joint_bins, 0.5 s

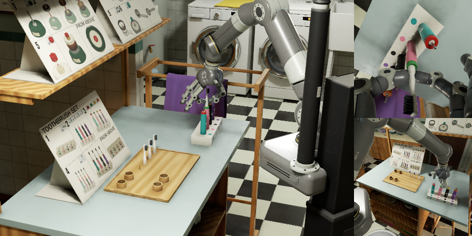R joints -9 32 -10 96 -5 49 -91, 687 20 1009, 20 0 -98, 25 97 5, 6, tips 0 -18 157, 30 95 176, 0 12 159, -30 95 176. Torso joints 789. Camera -1172 1296 1867, 79 -48 -38, -52 -86 0

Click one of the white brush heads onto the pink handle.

120 129 120 128 128 128 152 0 128 128 128 128 128 128 128 128 128 128 128 128 128
